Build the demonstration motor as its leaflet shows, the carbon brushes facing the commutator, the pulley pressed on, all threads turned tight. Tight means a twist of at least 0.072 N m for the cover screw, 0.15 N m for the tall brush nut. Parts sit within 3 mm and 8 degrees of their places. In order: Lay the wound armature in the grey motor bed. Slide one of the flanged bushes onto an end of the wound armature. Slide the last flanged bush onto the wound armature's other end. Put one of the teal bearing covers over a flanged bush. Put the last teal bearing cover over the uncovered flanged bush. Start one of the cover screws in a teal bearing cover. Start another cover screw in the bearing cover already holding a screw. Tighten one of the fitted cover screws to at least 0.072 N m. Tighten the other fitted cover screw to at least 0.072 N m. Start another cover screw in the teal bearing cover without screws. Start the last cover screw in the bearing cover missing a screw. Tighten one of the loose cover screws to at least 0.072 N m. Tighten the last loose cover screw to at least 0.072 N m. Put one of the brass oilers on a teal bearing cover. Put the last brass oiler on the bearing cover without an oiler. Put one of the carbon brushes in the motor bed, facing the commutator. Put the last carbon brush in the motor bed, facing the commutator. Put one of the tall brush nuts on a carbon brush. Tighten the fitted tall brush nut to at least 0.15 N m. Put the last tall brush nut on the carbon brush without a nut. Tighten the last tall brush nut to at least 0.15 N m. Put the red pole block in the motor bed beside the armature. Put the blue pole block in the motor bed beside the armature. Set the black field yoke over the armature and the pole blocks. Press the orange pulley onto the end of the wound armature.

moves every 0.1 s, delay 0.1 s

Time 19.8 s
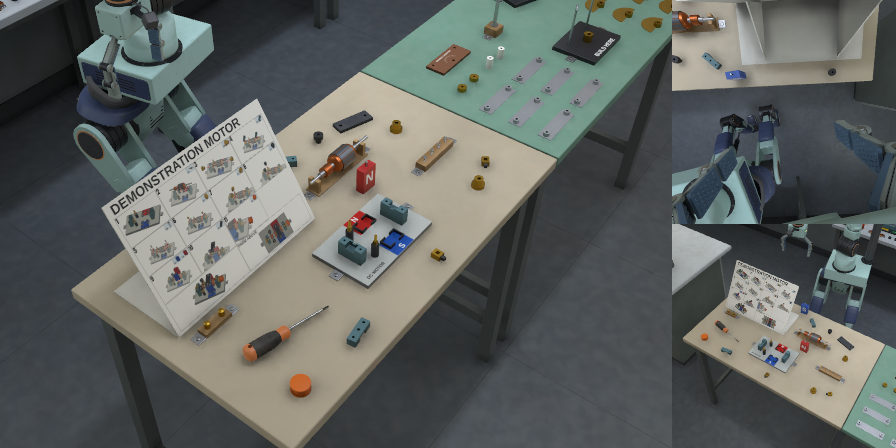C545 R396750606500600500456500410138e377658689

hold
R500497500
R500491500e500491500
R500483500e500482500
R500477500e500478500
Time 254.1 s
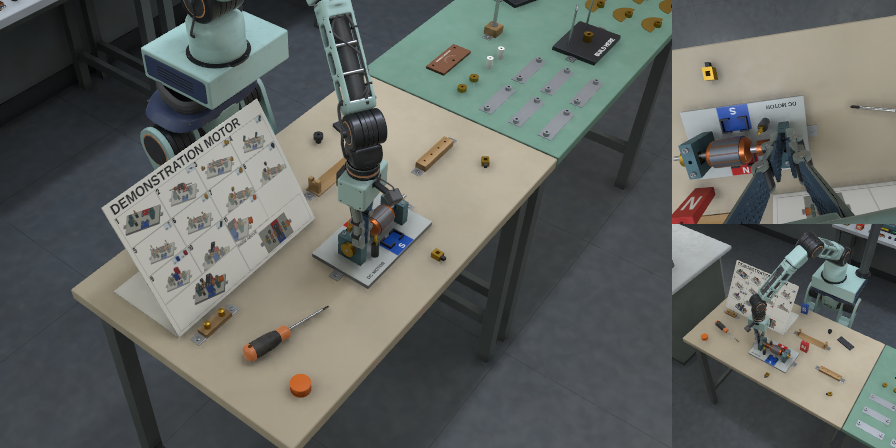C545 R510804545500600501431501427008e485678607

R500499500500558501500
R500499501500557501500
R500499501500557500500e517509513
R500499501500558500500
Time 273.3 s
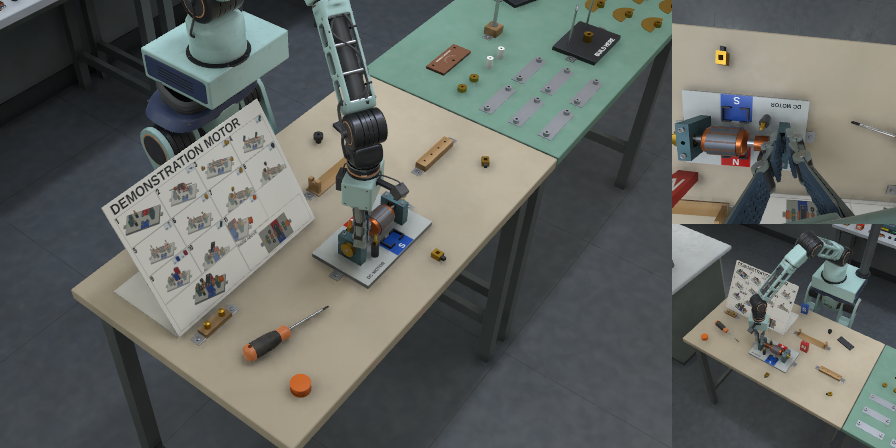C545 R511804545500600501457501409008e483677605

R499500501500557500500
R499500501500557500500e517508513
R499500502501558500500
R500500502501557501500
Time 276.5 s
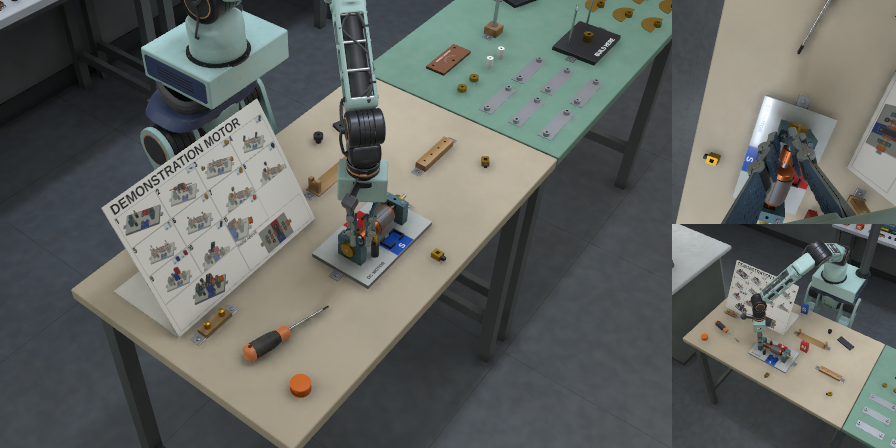C545 R511804546500600500400500496016e494681613

R499500500500443500500
R500500500500443500500
R500500500501444500500e487496490
R500500500501445500500
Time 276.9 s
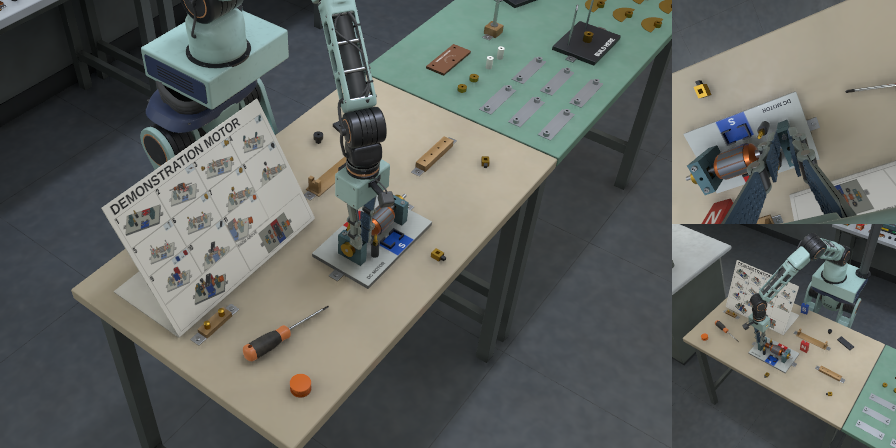C545 R510804546500600500438500421016e486678608

R500501500500444500500
R499500500500444500500
R500500500500443500500
R500500499500445499500
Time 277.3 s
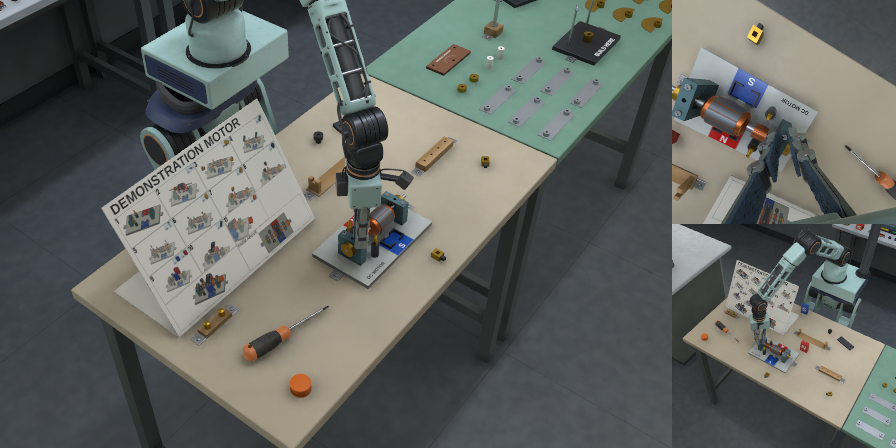C545 R510804546499600501520501402016e480676603

R500500500500444499500
R500500500500444500500e486499490
R500501500500444500500
R500502500501447500500
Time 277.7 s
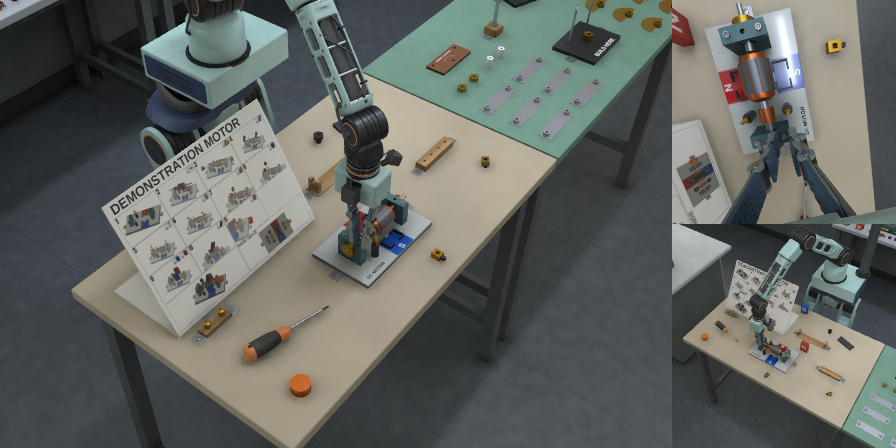C545 R511804546500600500587501451016e473675598

R499501500501467500500
hold
hold
hold
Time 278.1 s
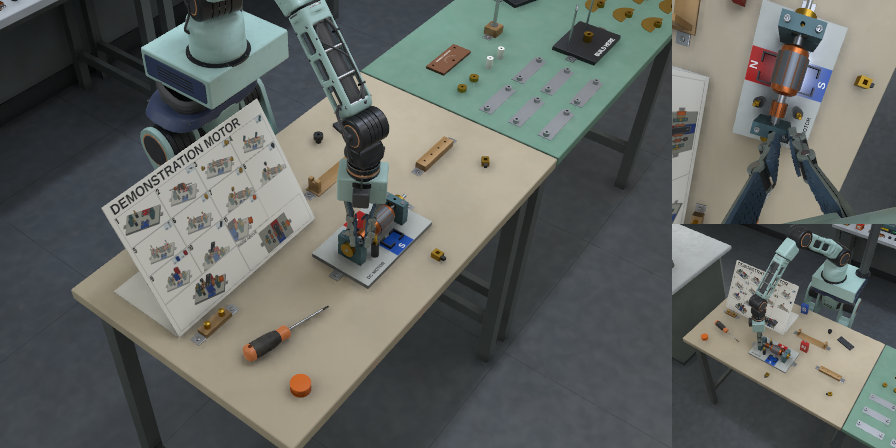C545 R510804545499600501599501489016e469676595

R500501501500512500484
R500501501500525500500
R500501500500539500500
R500500500500551500500e517500512
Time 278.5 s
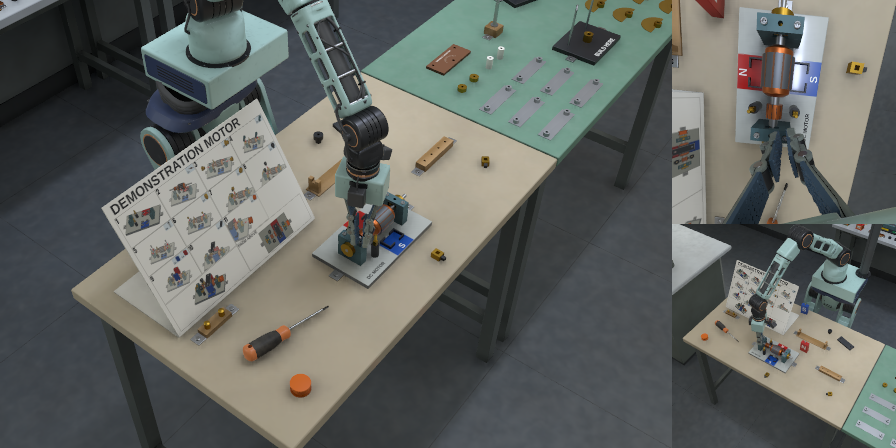C545 R511804546500600501593500464009e470676596

R499500500500557501500
R499500500500554501500
R499500500500541501500
R499500500500526501500
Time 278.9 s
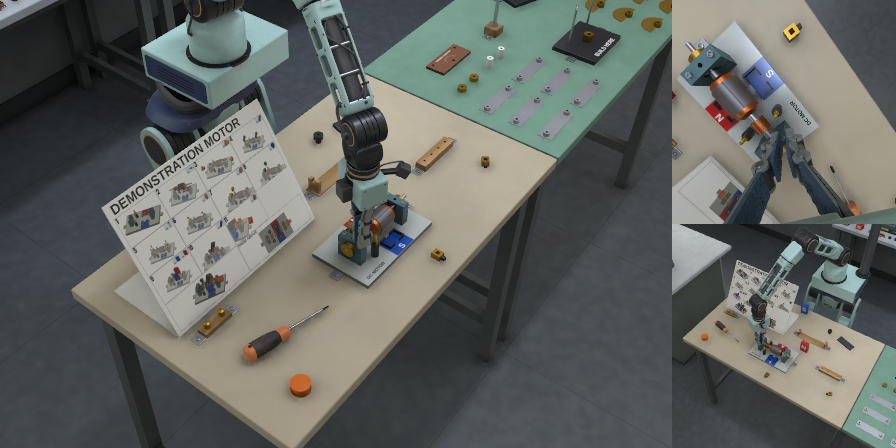C545 R511804546500600501539501408008e477676601

R499500500500520501500
R499500501500519501500
R499500501500519501500
R499500501500521500500
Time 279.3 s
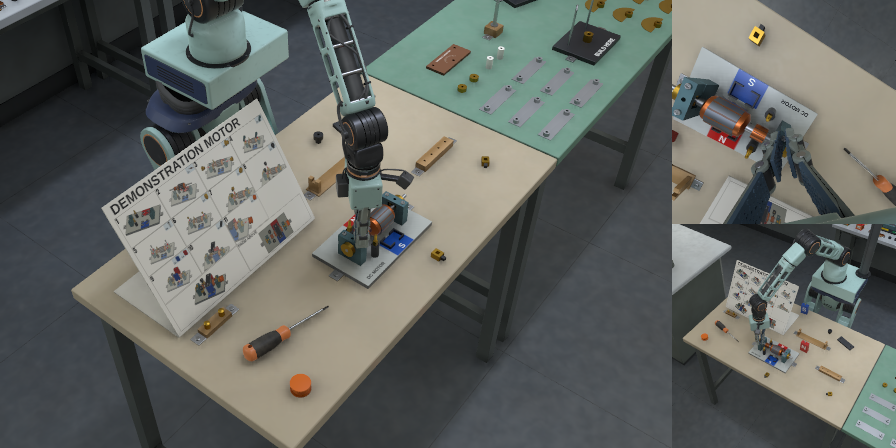C545 R511804545500600501508501400008e480676603

R499500501500534500500
R499500501500548501500
R499500501500555501500e518506513
R499500501501556501500
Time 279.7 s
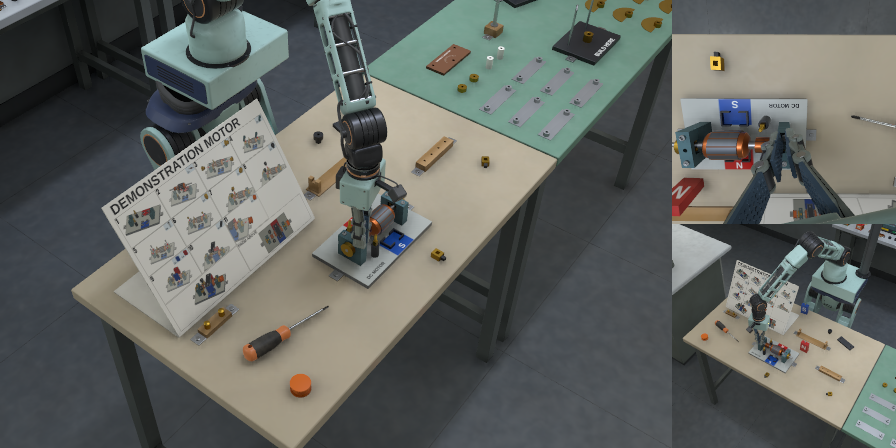C545 R511804545500600500452500413008e483677606

R499500501501557501500
R499500502500556501500
R499500502500556500500
R500500502500555500500e517509513
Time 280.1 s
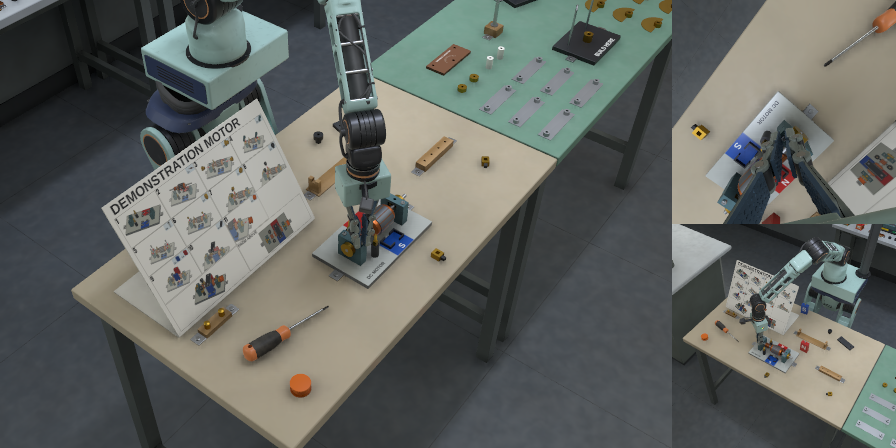C545 R510804545500600501402500480008e490680611

R500500502500541501500
R500500501500527501500
R500500501500521500500
R500500500500495500500
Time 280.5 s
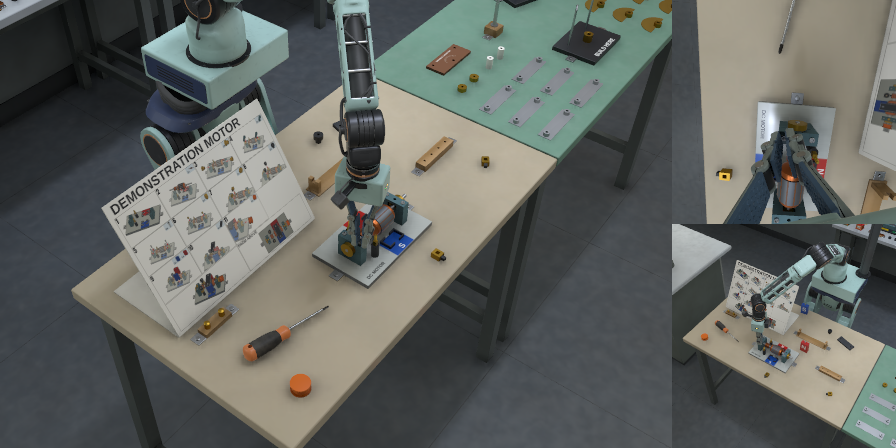C545 R510804545500600500406500535008e496683615

hold
hold
hold
hold
R500500500500511500500
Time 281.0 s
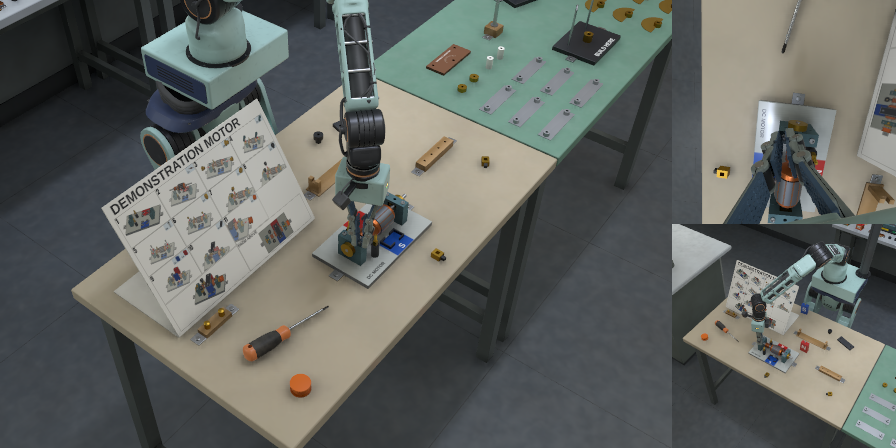C545 R510804545500600500404500528008e495683614

R500500500500525500500
R500500500500538500500
R500500500500546500500
R500500500500550500500e514512510
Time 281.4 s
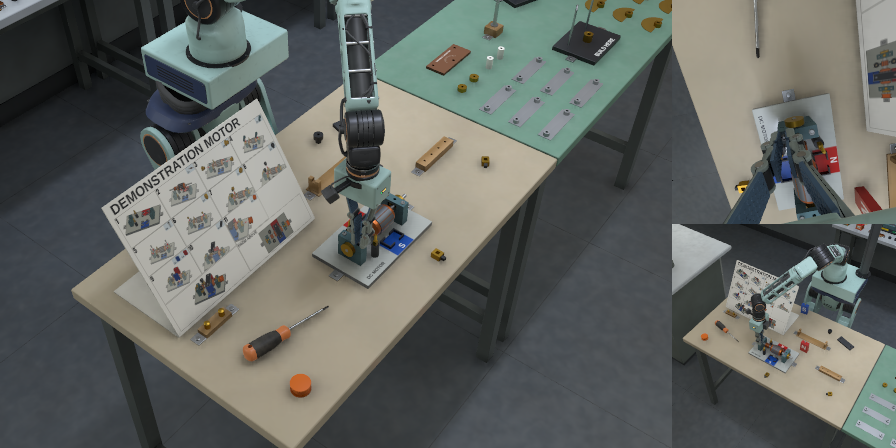C545 R510804545500600501424500566008e497684616

R501500500500551500500
R501500500500552500500
R500500500500551500500
R500500500500550500500
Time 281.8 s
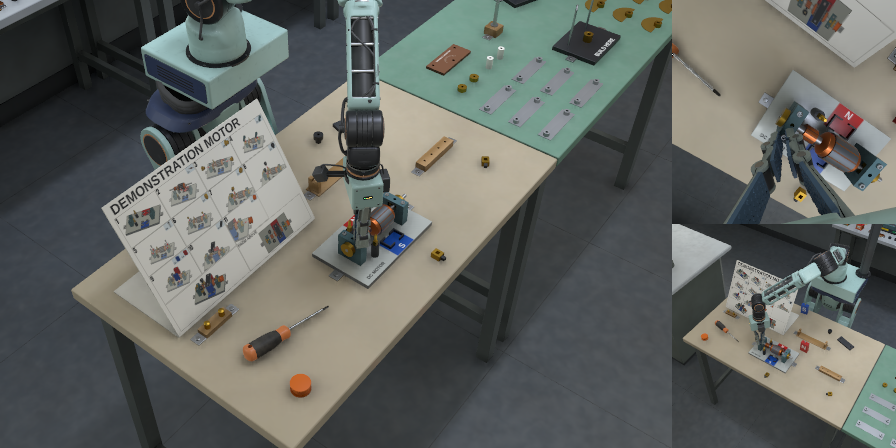C545 R510804545501600501492499600008e502689620

R500500500500548501500
R500500500500530501500e507509506
R500500500500510500500
hold
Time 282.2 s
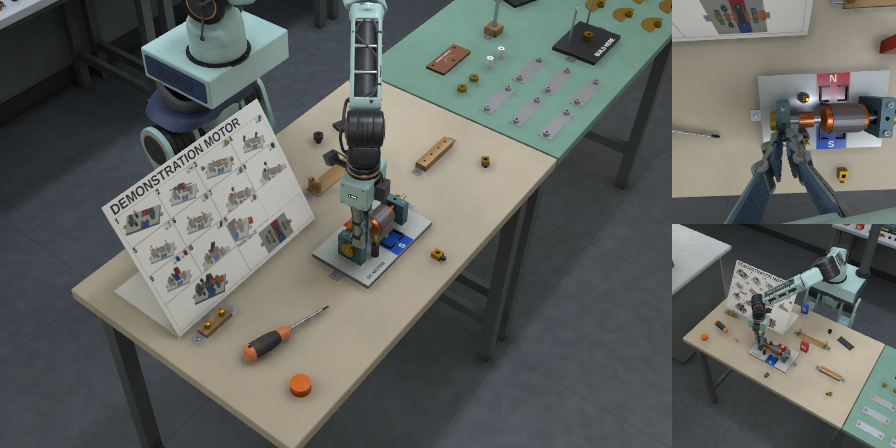C545 R510804545500600501545499589008e506693622

hold
R500500500500500500510
R500500500500500500508
hold
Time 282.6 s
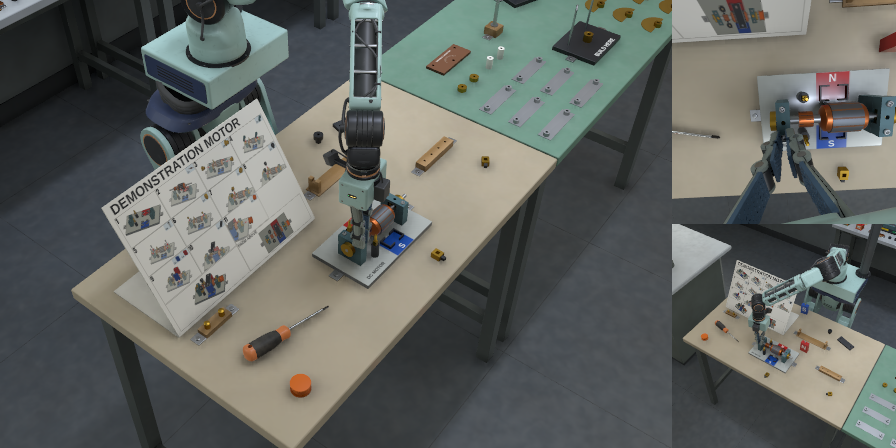C545 R510804545500600501545499589012e506693622

hold
R499494500
R498484499500501500500
R489480494
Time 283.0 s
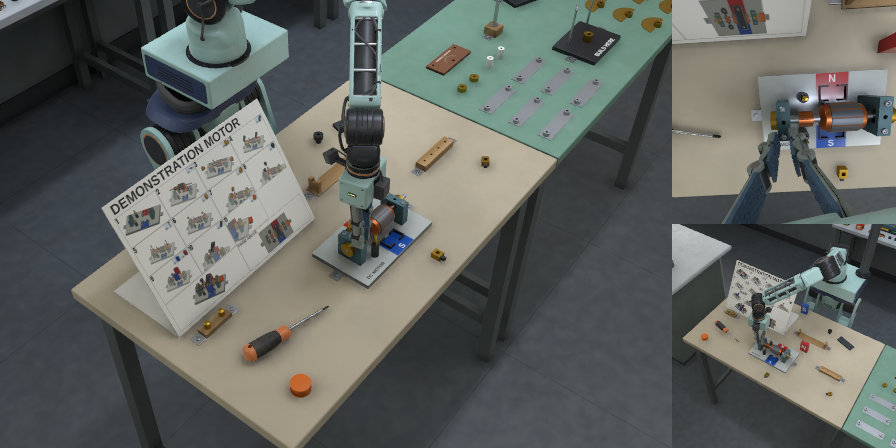C545 R510802545500600501545499589016e506693623

R474484485500502500500
R461493477500503500500
R454501474500504500500e487503474
R451505472500505500500e486507470
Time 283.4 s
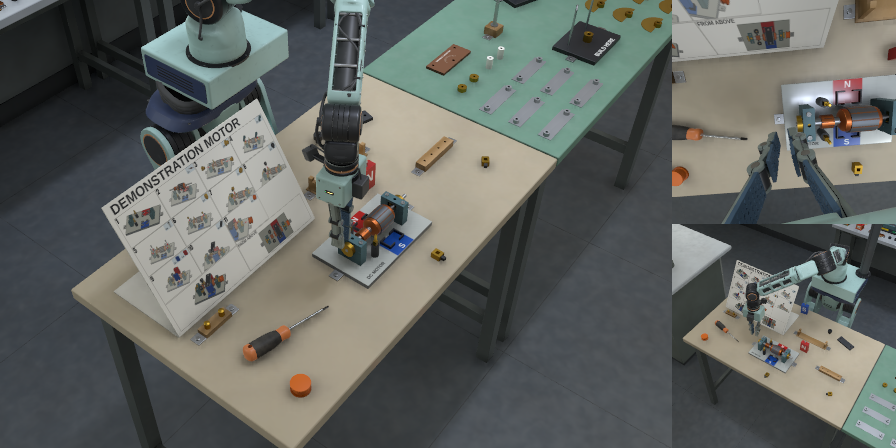C545 R498797538500600500549500587016e501689618

R449506471500505500500e483508467
R449506471500505500500e480509467
R449506471500506500500
R450506471500506500500
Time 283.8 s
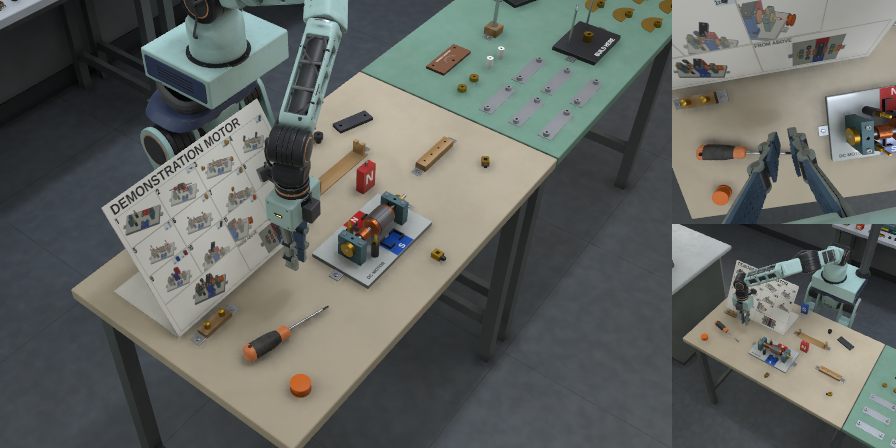C545 R475800525501600501555499583016e494692604

R451506471499505500500
R451506471499505500500
R450506471499505500500e472517471
R452507473499504501500
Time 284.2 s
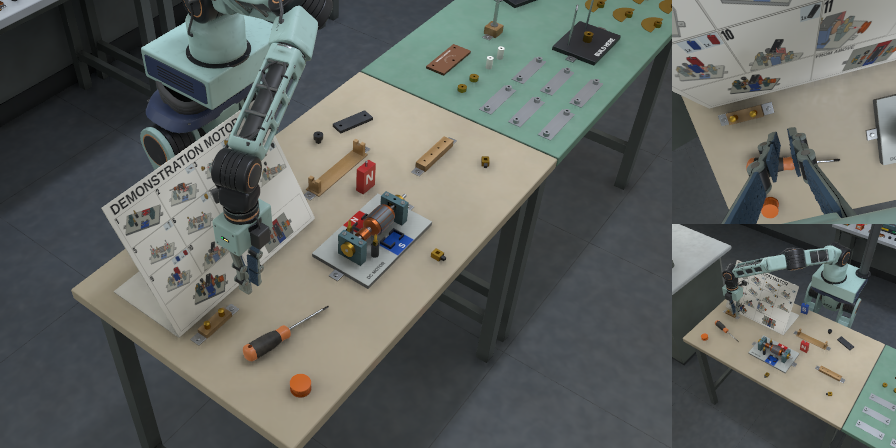C545 R453802512501600501562499578016e482697590

R458508476499503501500
R468510482499503500500
R479516488
R490515494
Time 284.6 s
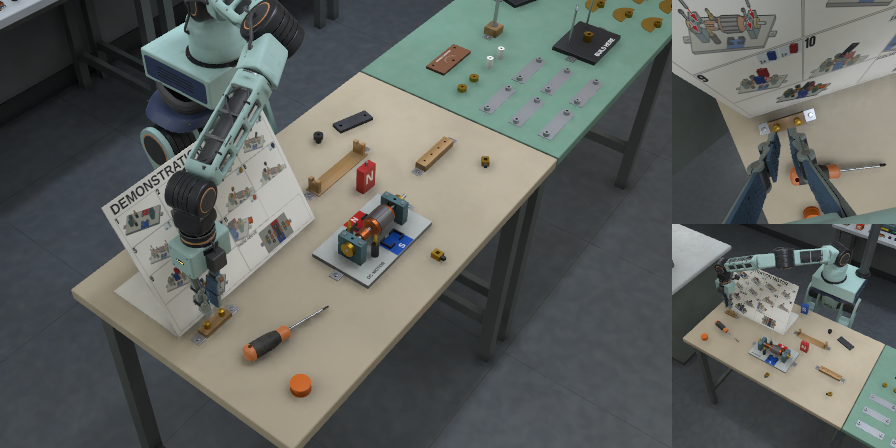C545 R436806503501600501566499575016e469705579

R497509498
hold
hold
hold
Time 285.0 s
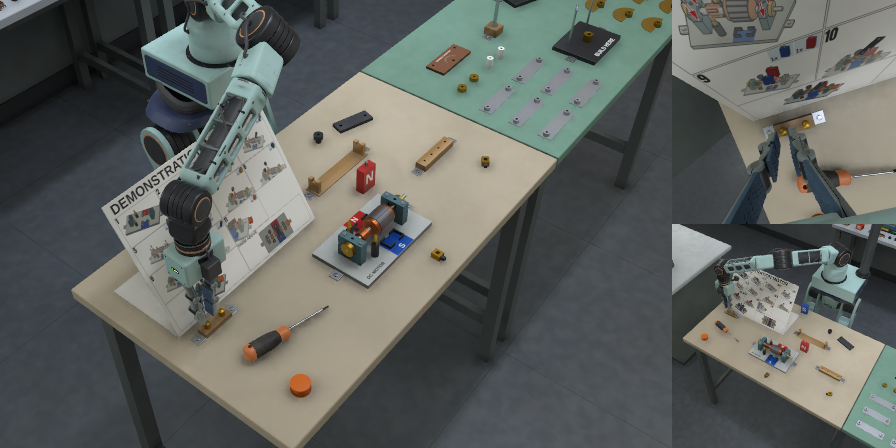C545 R435810502500600500566500575016e467708577

hold
R500500500500500500508
hold
hold
hold
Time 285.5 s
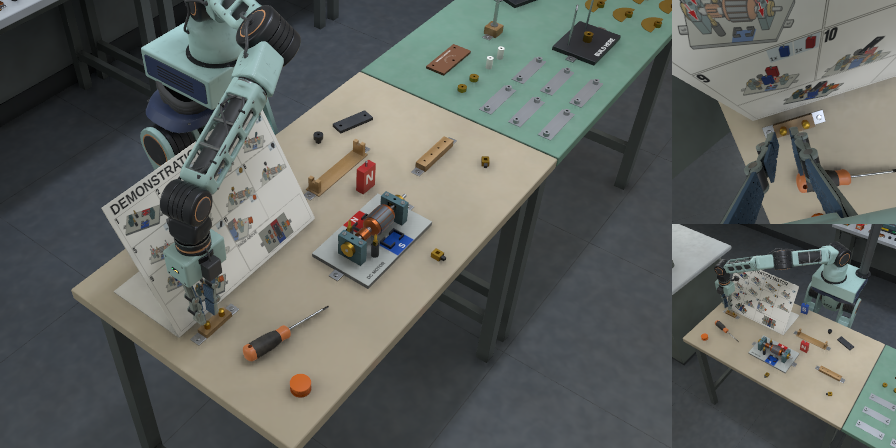C545 R435810502500600500566500575024e467708577

R500505499
R500513499
R499517499
R499515499
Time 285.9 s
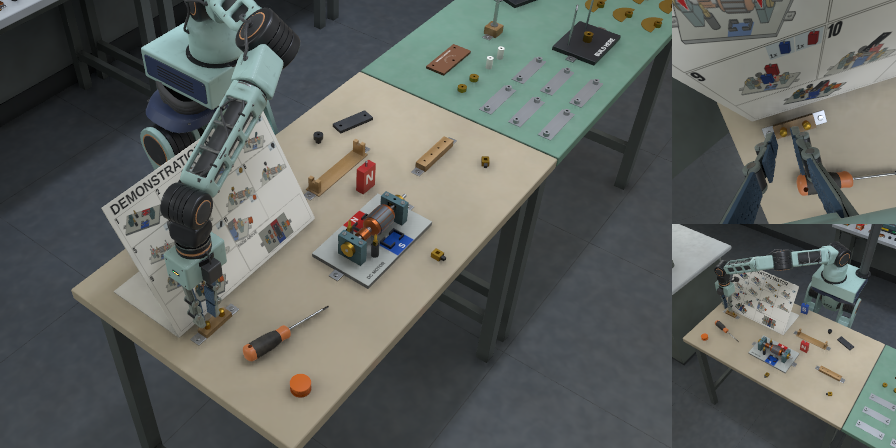C545 R435812502500600500566500575024e467710577

R500510500
hold
R500501500500500500500
R500500500
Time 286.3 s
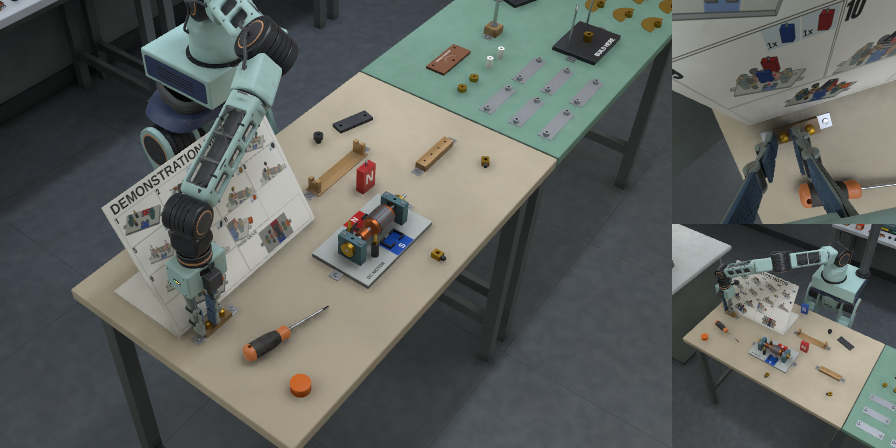C545 R435817502500600500566500575024e466712576

hold
R500500500500500500476
R500500500
hold
hold
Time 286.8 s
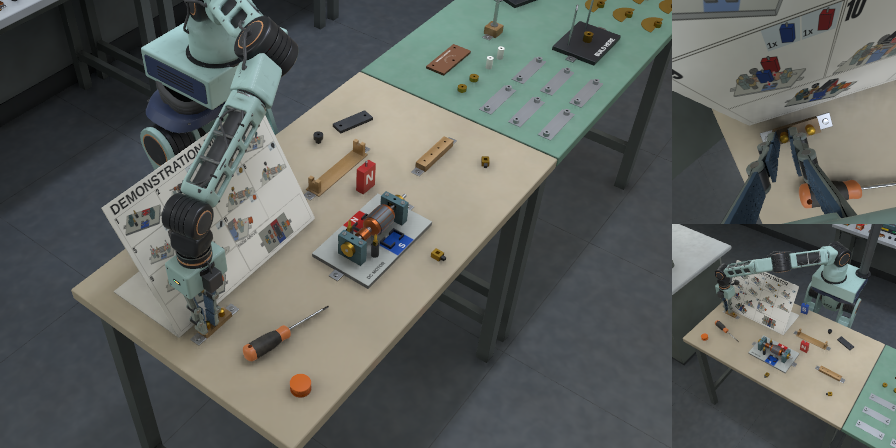C545 R435817502500600500566499575013e466712576

hold
hold
R501493501500499500500
R502482501500496500500
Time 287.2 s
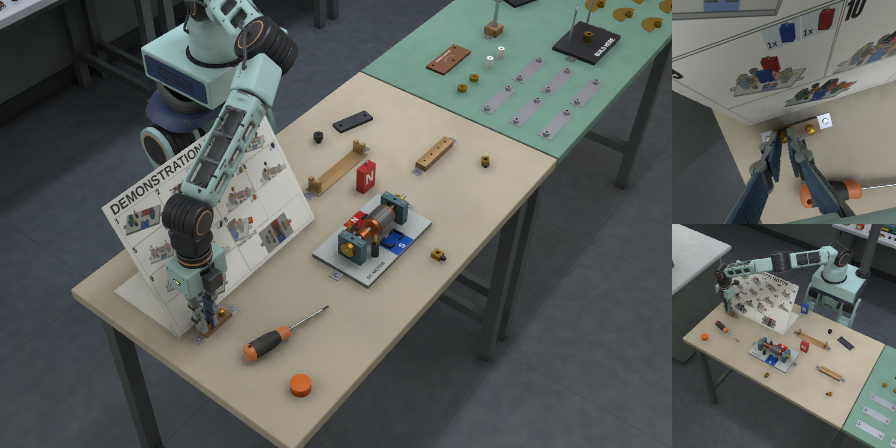C545 R435817502500600500566499575012e466712576

R510473507500490500500
R522470518501482500500e521474518
R534475528501474500500
R543484535501467501500
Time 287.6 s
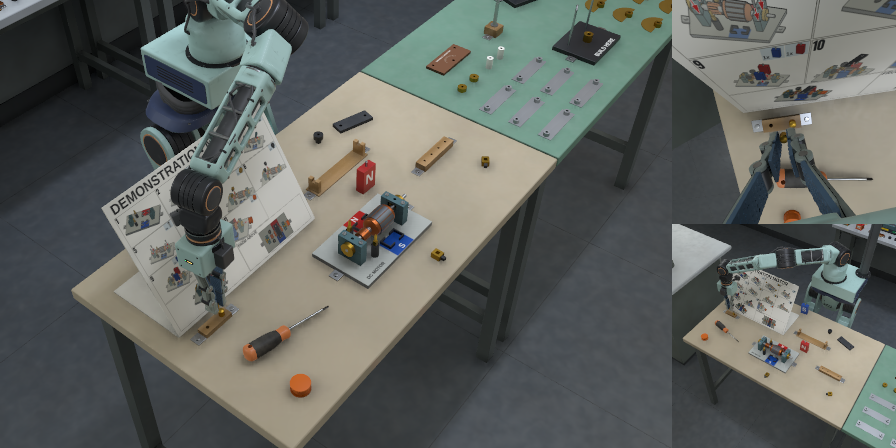C545 R441805507501600500549500587012e471703580

R548491539501461501500
R549494540501458500500
R550495540501454500500
R548495539501453500500e516475533
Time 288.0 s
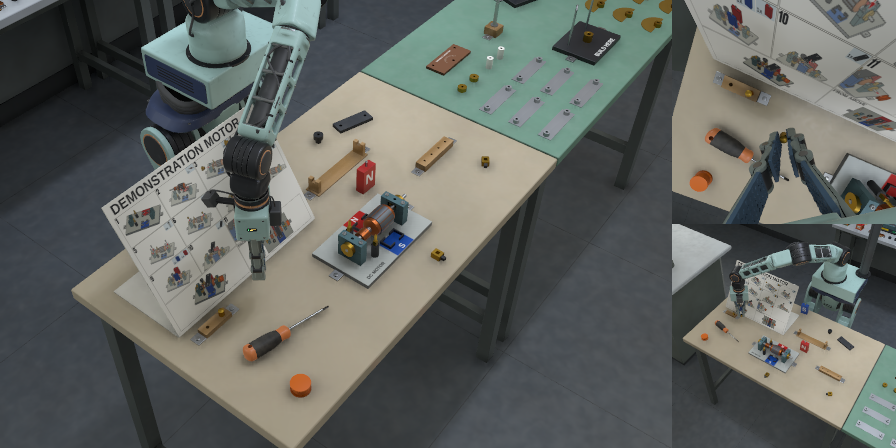C545 R462802524500600500491500600012e483689595

R550495540501451500500e513477533
R549495539501450500500e508477531
R549494539501449500500e505479530
R549494540501450500500
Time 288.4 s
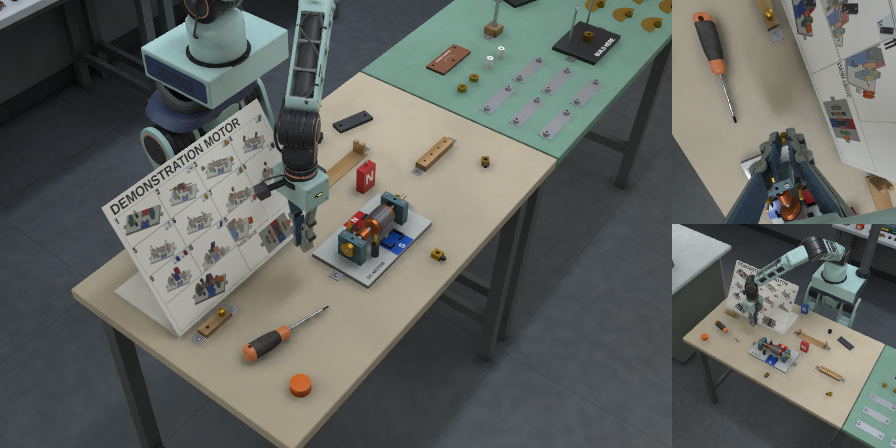C545 R484799541500600500424500565012e488678610

R548495539501453500500
R550494539501453499500
R549494539501456500500
R550495540500459500500
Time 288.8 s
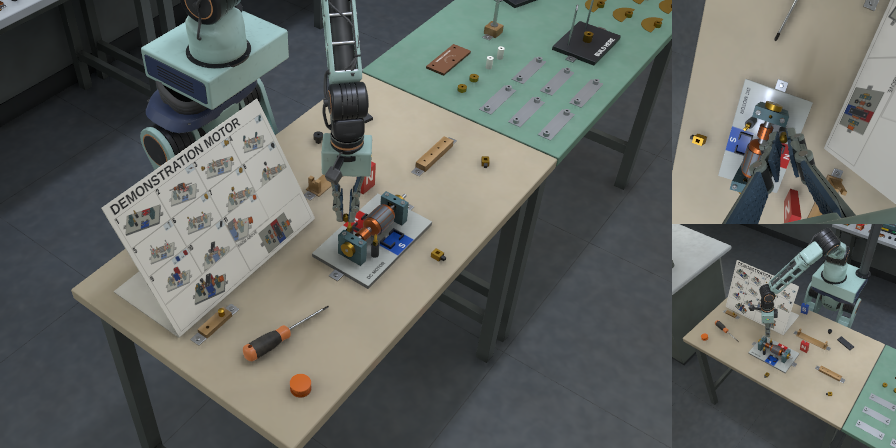C545 R506797559500600501400500498012e489670622

R547496537500465500500
R543496534501471499500e507498518
R534502528501478499500
R523512519501485499500
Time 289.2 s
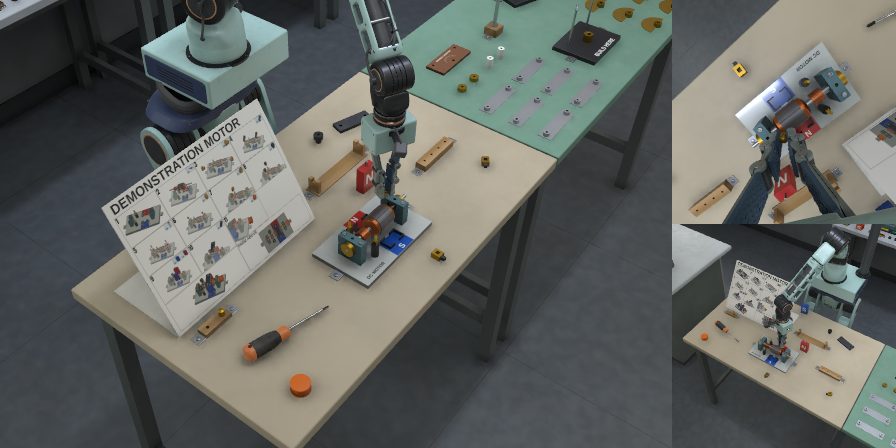C545 R525795575500600501414500450012e492668631

R512514509500492500500
R504509503
hold
hold
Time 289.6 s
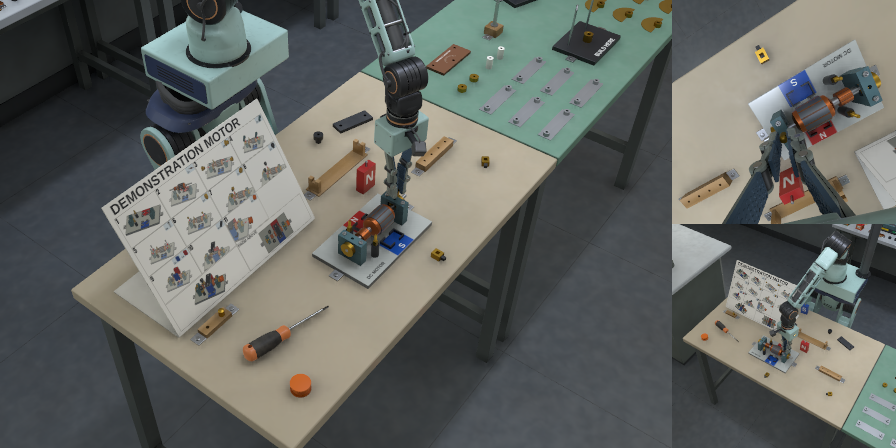C545 R530800578499600500419500441012e495671632

R500500499
hold
hold
R499501500
R499503501
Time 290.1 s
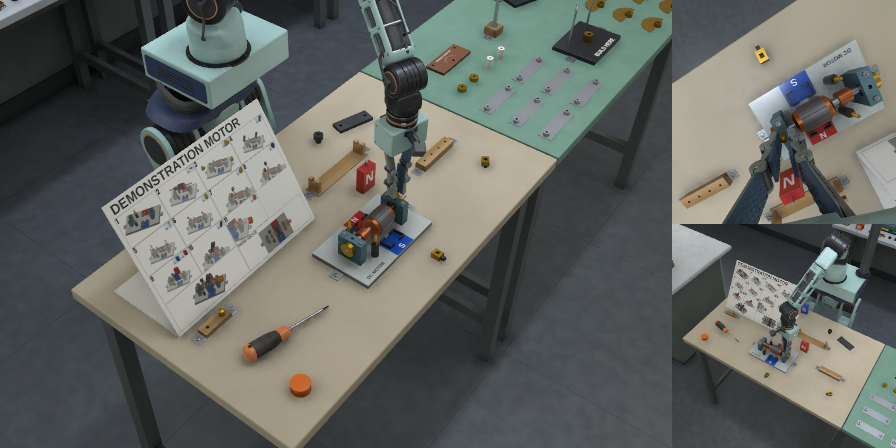C545 R530800578499600501419500441012e495671632

R499505501
R499505501
R500504500
R500503500
